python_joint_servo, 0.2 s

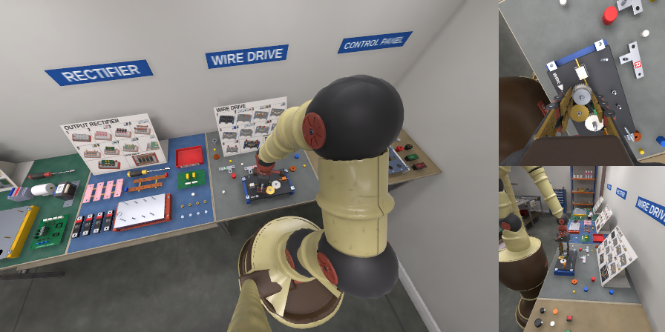R joints -5 -6 39 123 0 23 -64, 369 32 931, 0 0 -100, 93 -36 0, 42. Torso joints 254. Base. Camera 41 177 1730, 50 -12 -86, -23 -97 0
arm.servo_j([-0.090, -0.100, 0.679, 2.152, 0.002, 0.410, -1.118])
arm.gripper.move(0.042)
torso.move(0.254)
base.move(0.000, 0.000, 0.000)

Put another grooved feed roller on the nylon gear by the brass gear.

arm.servo_j([-0.091, -0.102, 0.676, 2.152, 0.003, 0.415, -1.117])
arm.gripper.move(0.050)
